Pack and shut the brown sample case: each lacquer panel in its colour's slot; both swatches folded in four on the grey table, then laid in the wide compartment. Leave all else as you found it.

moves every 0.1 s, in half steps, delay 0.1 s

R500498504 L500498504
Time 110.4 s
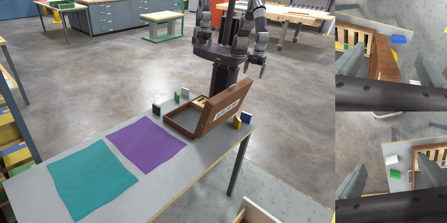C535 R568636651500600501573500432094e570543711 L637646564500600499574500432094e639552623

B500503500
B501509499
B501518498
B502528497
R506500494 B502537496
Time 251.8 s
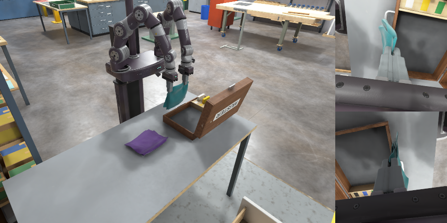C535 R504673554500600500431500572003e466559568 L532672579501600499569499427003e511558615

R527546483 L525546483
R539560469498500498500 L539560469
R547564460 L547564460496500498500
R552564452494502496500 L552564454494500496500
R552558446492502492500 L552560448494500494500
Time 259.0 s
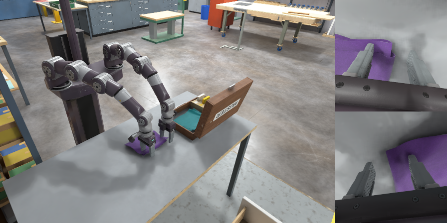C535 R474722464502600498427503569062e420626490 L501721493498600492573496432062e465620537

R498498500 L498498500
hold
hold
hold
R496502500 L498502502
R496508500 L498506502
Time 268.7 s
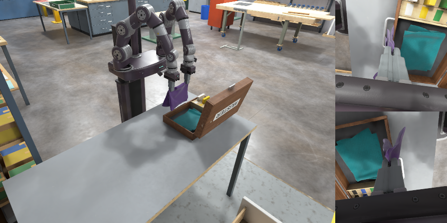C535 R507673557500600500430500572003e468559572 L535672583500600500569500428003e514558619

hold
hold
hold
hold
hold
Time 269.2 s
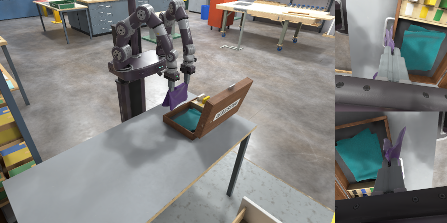C535 R507673556500600500430500572003e468559572 L535672583500600500569500428003e514558619

hold
hold
hold
hold
hold
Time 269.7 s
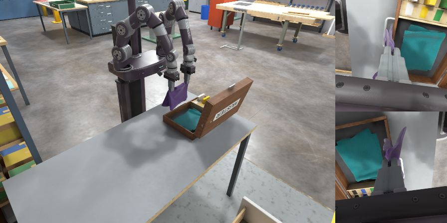C535 R507673556500600500430500572003e468559572 L535672583500600500569500428003e514558619

hold
hold
R499520484 L499520484
R503544466 L503544466
R514558450498500498500 L514560450498500498500
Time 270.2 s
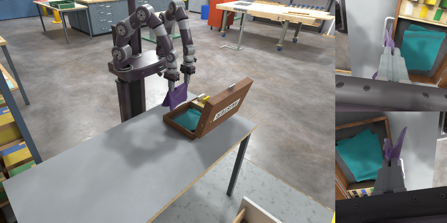C535 R507676554500600500430500572003e471562569 L535675581500600501569501428003e516562614

R526564443496502496500 L526564445494500496500
R538562443494502496500 L538562443492500496500
R548558446492500494500 L546558446492500494500
R552554446492500492500 L552556446492500494500
R552554446492500492500 L552554446492500494500
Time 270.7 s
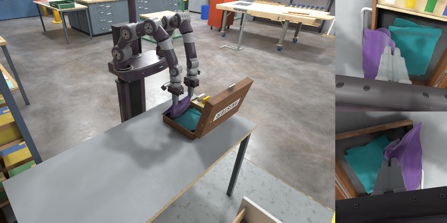C535 R517693539503600498431504572003e482578558 L544692566503600497569496428003e525579601

R550554448492500494500 L550554448492500494500
R548554450492502494500 L548554450494500494500
R548552450494502494500 L546554452494500494500
R546552452494500494500 L546552452492500494500
R544548456494500494500 L544548456494500494500
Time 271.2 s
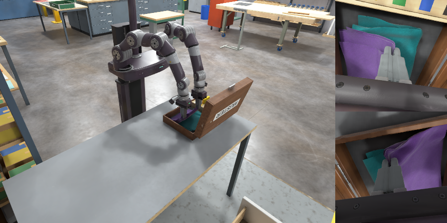C535 R530708525507600493431510572003e490597551 L558707552506600493569491428003e532597593

R539540459494500494533 L541540459494500494533
R533524465 L533524465
R525506473 L525508473
R517492483500500500500 L519492481500500500500
R510478490 L510478488
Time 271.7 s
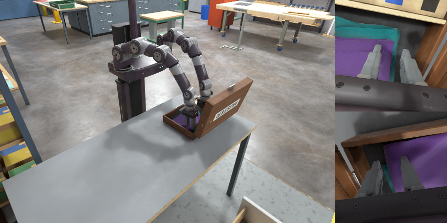C535 R539716516509599491431513572036e492609547 L567715542509599491569487429036e535609590

R502452500 L500452498500500500500
R490426510500500500520 L490428512500500500520
R471408527504500504500 L477408531504500502500
R456400542506500506500 L464398549508500506500
R446400552508500508500 L456398560510500510500
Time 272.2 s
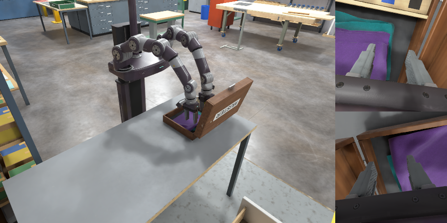C535 R536699518507599493431511572056e488590551 L565698545508599493569489428056e532590595

R442404556510500510500 L454404564510500510500
R450422548510500510500 L460422557510500508500
R463444535510500508500 L471442541508500506500
R479470517 L483470521506500506500
L494490508
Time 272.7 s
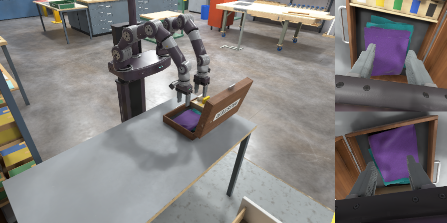C535 R525678530501600499431501572056e480573557 L555677559501600499569498428056e527574604

hold
hold
hold
hold
R498498504 L498498504
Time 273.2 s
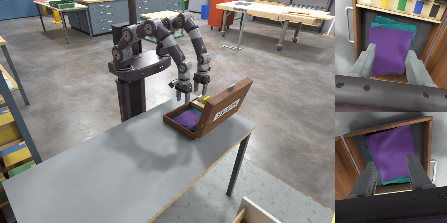C535 R524678530500600500431500572056e480573557 L555677559500600500569500428056e527574604

R498498504
L498498502
hold
hold
hold
R468492493500508500504 L496488498492484500529
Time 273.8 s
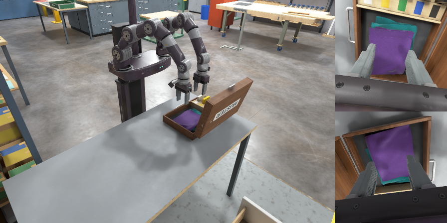C535 R524678530500600500431500572056e480573557 L555677560500600500569500428056e527573604

R437484482500518500500 L494478492484464501500
R405478473500528500500 L492470490476450503500
R383474466500536502500 L492466488472444505500
R373472462500538502500 L497460482472440505500
R371472461500538502500 L503458478472440505500
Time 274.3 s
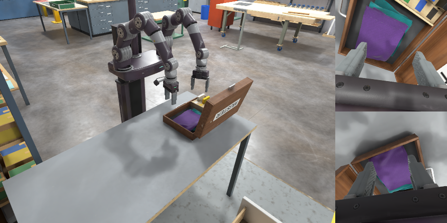C535 R499673522501600500453500588060e464563554 L554669556502598478594491468085e524566611

R371472461500540502500 L513456472470440505500
R371472461500540502500 L521450467470440505500
R371472461500538502500 L536442457472440505500
R371472461500538504500 L550434446472442505500
R371472461500540504500 L566430432474446505500
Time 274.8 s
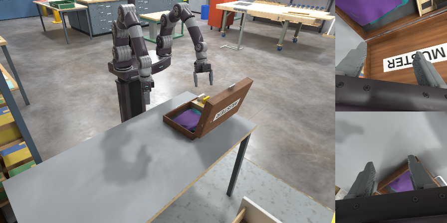C535 R465665512501600500487500599060e444555553 L562655545516589457597495526085e522561615

R371472461500540504500 L581424425476450503500
R373472464500538504500 L585424423478454501500
R377474466500536504500 L583428427478458501500
R397478472500530504500 L566442442482466501500
R423482479498524504500 L547456460488476500500
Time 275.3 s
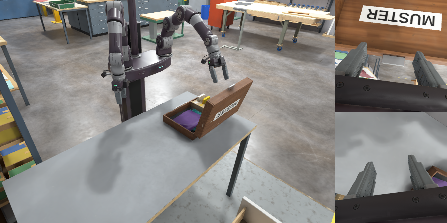C535 R433659502501600501521499598060e429553553 L582636525532581450578508562085e527566608

R458488491 L527476481492486498500
R486494500500504502500
hold
R500498502 L500498504500502500500
hold
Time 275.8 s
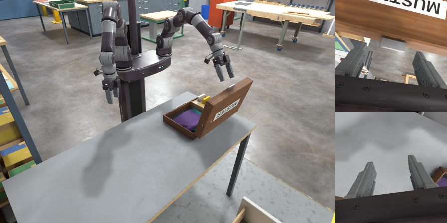C535 R428658501500600500527500596060e427553552 L586633522535579450574509566085e528567606

hold
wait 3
R502498504 L502500504
hold
R502498502
hold
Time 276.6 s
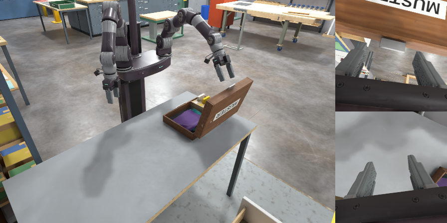C535 R428658501500600500527500596060e428553552 L586634522535579450574509566085e528568606

hold
L510514490
L523530477
L529538471500498498500
L527536475
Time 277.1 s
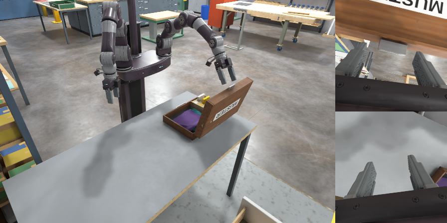C535 R428658501500600500527500596060e428553552 L590639518535579450574509567085e532574602

L514522487
L504504498
hold
L500498504498500500496
L500498502
